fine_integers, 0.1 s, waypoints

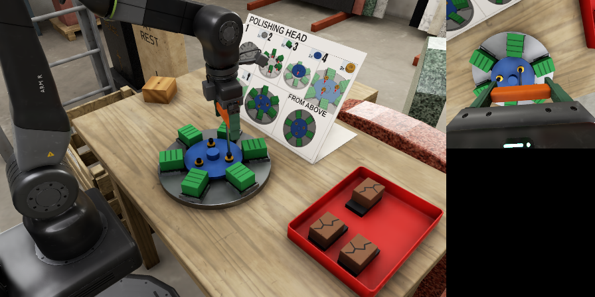R 462 -100 158, 1 -1 -100, -32 -95 1, 95. Base. Camera 67 -642 631, 44 63 -64, 79 -61 -6
46156,-10025,15826,30884,-5038,181,9543,0,0,0

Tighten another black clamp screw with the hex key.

46135,-10044,15676,30871,-5080,179,8549,49,-42,-2
